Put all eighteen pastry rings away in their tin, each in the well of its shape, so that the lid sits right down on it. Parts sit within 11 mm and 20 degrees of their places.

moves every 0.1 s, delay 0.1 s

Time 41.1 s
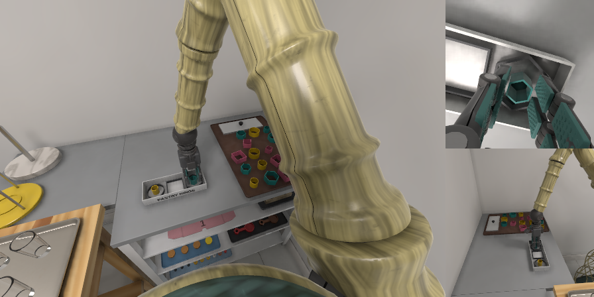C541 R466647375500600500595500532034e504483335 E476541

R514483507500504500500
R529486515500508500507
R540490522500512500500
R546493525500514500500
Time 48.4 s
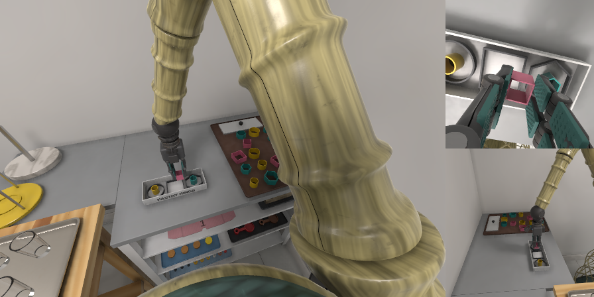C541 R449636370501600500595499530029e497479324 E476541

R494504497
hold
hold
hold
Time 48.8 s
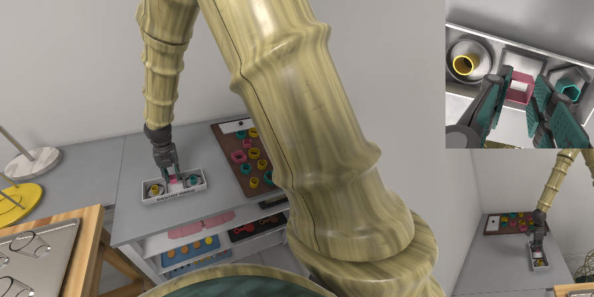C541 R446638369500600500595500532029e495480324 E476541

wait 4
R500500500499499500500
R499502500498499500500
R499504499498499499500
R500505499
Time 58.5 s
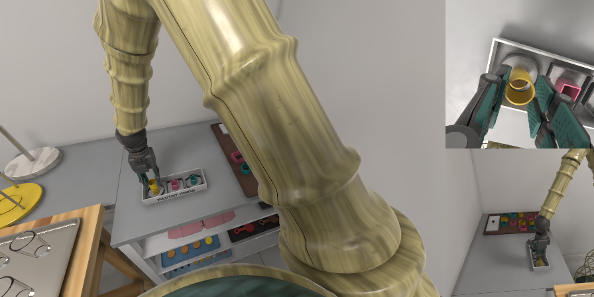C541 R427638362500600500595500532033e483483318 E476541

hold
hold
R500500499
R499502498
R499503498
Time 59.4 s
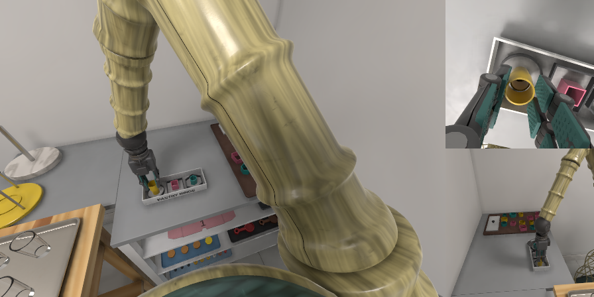C541 R426640361500600500595500532033e482484319 E476541

R500504500e501503506
R500504500e504503508
R500504500e503503508
R500504500e502503506
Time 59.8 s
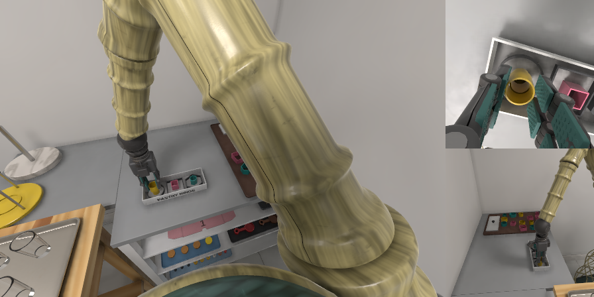C541 R426643361500600500595500532033e483486322 E476541

R500504500e500503504
R500504499
R500504500
R500505500
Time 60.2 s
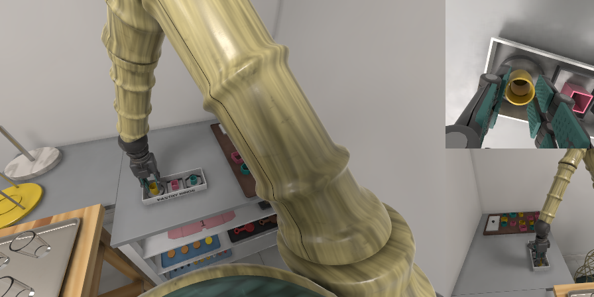C541 R426645361500600500595500532033e482487323 E476541

R500505500
R500505500
R500505500
R500504500500500500510
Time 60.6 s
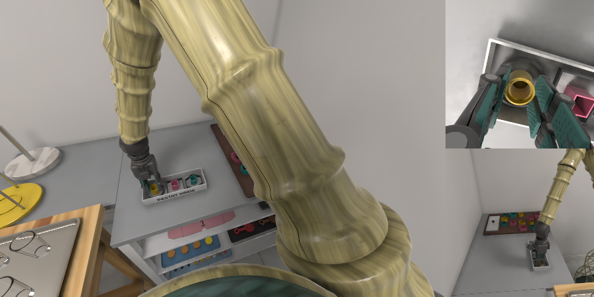C541 R426647361500600500595500532033e482488324 E476541

R500502499500500500508
hold
hold
R500500500
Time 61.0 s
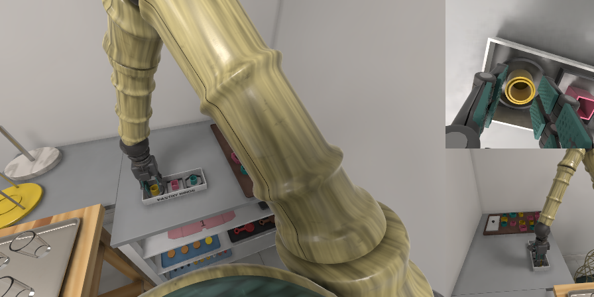C541 R426647361500600500595500532041e481489324 E476541

hold
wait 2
R500492500
R503485502500501500500
R513485510500505500500
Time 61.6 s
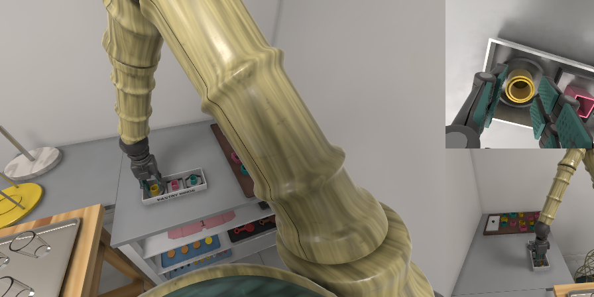C541 R427645361500600500595500532041e482488323 E476541

R525488520500510500507
R535491528500514500500
R541494532500516500500
R543495533500517500500
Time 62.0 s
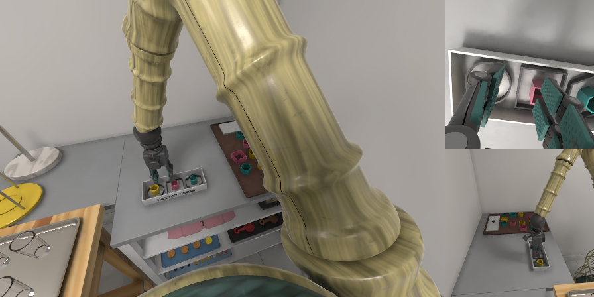C541 R439640371500600500599500516048e489484325 E476541

R543496534500517499500
R542497534500517499500
R542497534500517499500e523500515
R543497534500517499500e523501515
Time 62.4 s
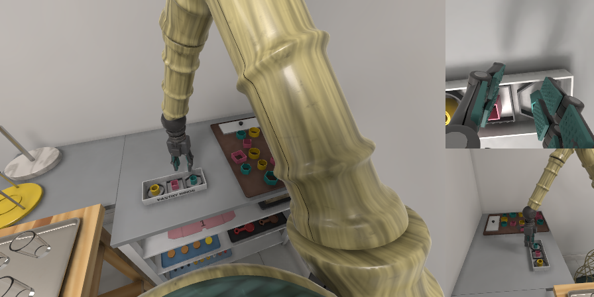C541 R460638389500600500599500486048e502483333 E476541

R543498534500516500500e519501513
R542498534501517500500e518502513
R542499534501517499500
R543499534500517499500
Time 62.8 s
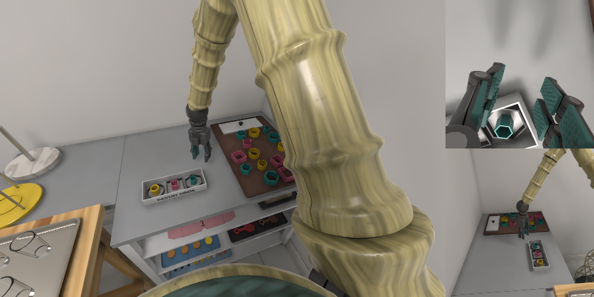C541 R477638402499600500593500464048e509483338 E476541

R543499535500517499500
R542499534501516499500
R541499534501517499500
R542499533500517499500
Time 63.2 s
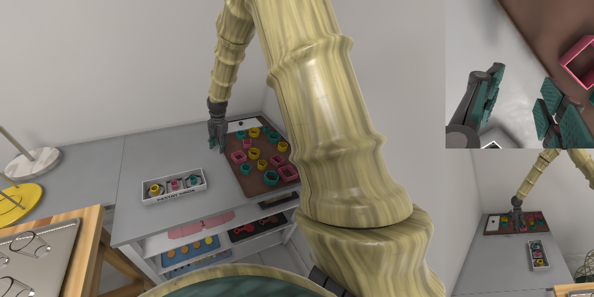C541 R496637418500600500581500442048e517486344 E476541

R542499534500517500500
R543500534501517500500
R543500534501517499500e518512516
R542499534501516499500e517514516
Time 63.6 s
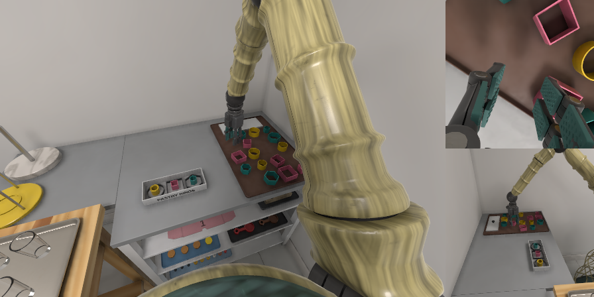C541 R515637433500600500563500422048e525491351 E476541

R541500534501516499500e515516516
R542500534500517499500e515517516
R543500535500517500500e514519517
R543501535501517500500e515521518
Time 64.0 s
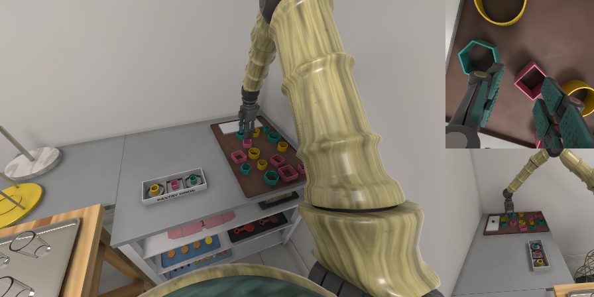C541 R534637449500600499541499409048e532498359 E476541

R542501534501517499500e515522517
R542501534501517499500
R542501534501516499500
R541502533501516499500
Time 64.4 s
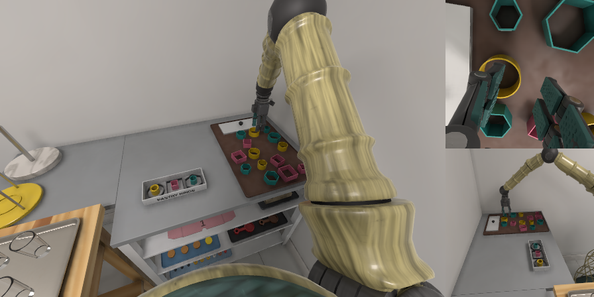C541 R555637466500600500513500401048e541511369 E476541

R538503530501515500500
R527503522500511500500
R517503513501507500500
R507501506501503499500
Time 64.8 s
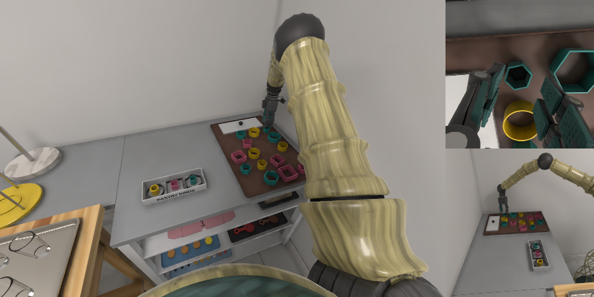C541 R567639476499600499496499400048e546520374 E476541

hold
hold
hold
hold
hold
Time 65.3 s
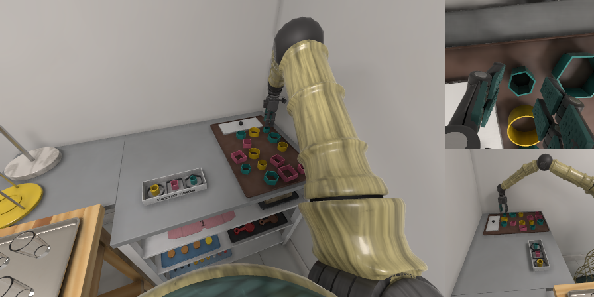C541 R568639477500600500495500400048e547522375 E476541

R499499499
R498499498
hold
hold
R500499500
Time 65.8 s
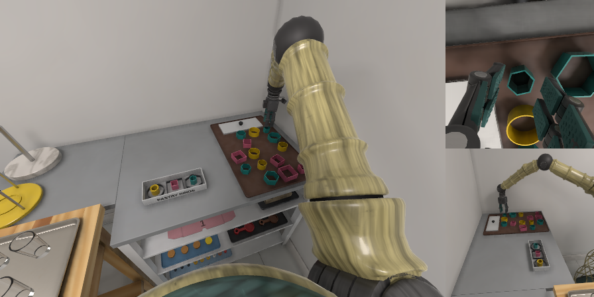C541 R568639477500600500495500400048e547521374 E476541

hold
R500502499
R499506498
R498511498
R498515498
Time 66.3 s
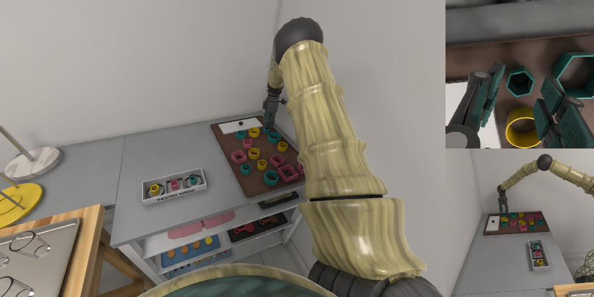C541 R568641476500600500495500400048e547522375 E476541

R499515499
R500510499
R500505499
hold
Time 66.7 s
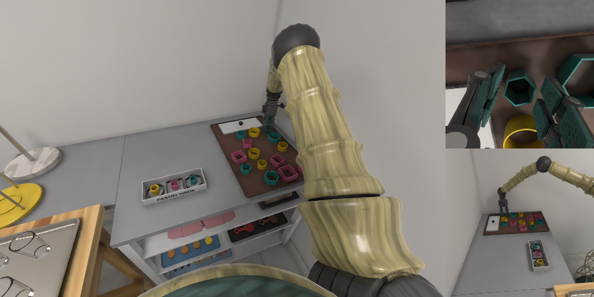C541 R568647476500600500495500400048e547525376 E476541

hold
R499499500500500500484
hold
hold
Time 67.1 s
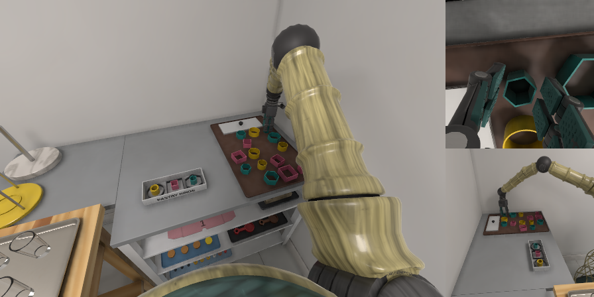C541 R568647476500600500495500400035e547526376 E476541

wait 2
R499499499500500500495
hold
R500499500
hold
R500498500
R499492499
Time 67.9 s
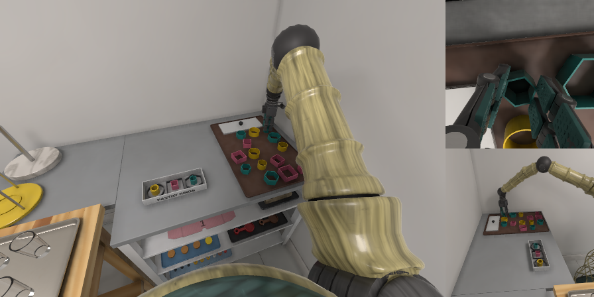C541 R568647476500600500495500400035e547526376 E476541

R499484499
R496477496500498500500
R491474491500496500500
R481479481500490500500
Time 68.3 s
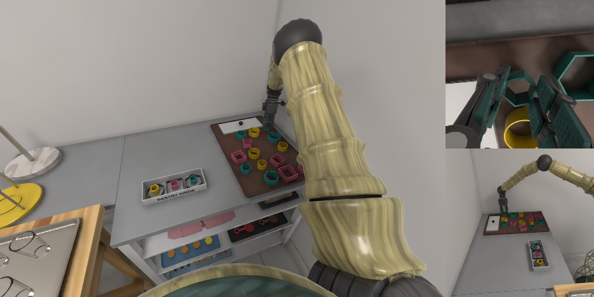C541 R567641475500600500496500400035e546521374 E476541

R472486472500485500500
R466491467500482500500
R464494465499481500500
R465495466499482500500
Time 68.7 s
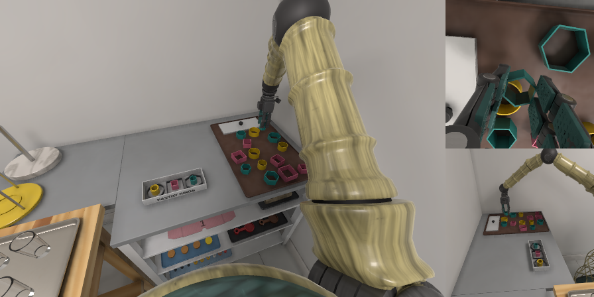C541 R554634463500600501520501402035e541505365 E476541

R465496466499481501500
R465497465499481501500
R465497465500481500500
R465497466500481500500
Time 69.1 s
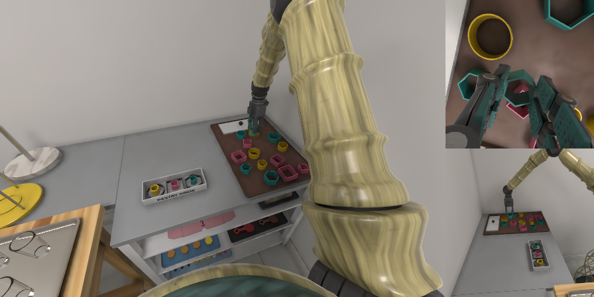C541 R539633447500600501547500412035e536494356 E476541

R465498466499481501500e496482484
R466499466499482501500e497484486
R466499466499482501500e495485485
R465499466499481500500e493487485
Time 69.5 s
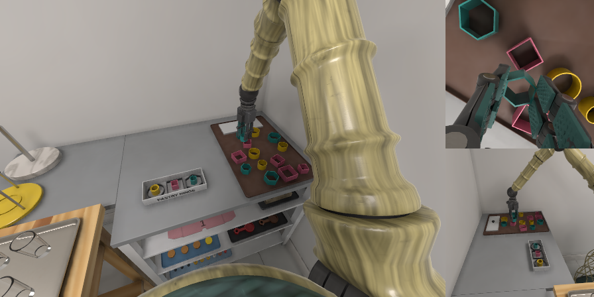C541 R524633432500600500570500429035e533487349 E476541

R465499466500481500500e492488486
R465500466500481500500
R466500466499481501500
R466500466499481501500
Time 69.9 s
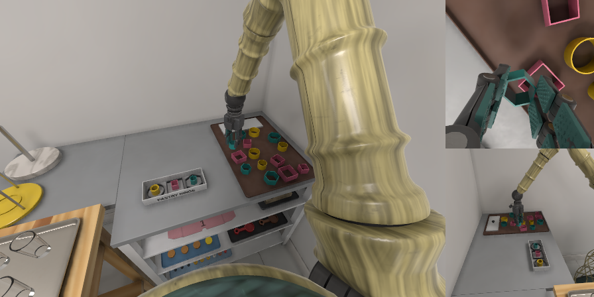C541 R508633417501600501588500453035e528482343 E476541

R466500466500482501500
R466501466500482500500
R465501466499481500500
R466501467499481500500
